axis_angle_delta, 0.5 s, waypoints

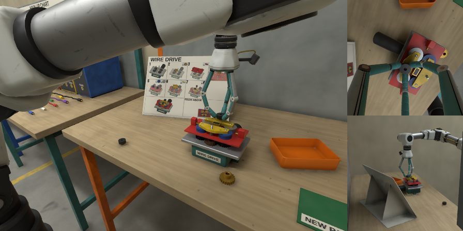R 518 -415 950, 0 0 -100, -100 9 0, 22, tips 0 -17 199, 16 9 200, -15 9 199. Base. Camera -4 -593 1205, 74 52 -42, 55 -83 -5

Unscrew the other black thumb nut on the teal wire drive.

rotation: 0.00 0.00 1.00 65.9; gripper: 0.7; thumb: 0.0 1.4 -0.5; index: -1.6 -1.1 -0.6; middle: 1.7 -0.9 -0.7
base: 0.0 0.1 0.0
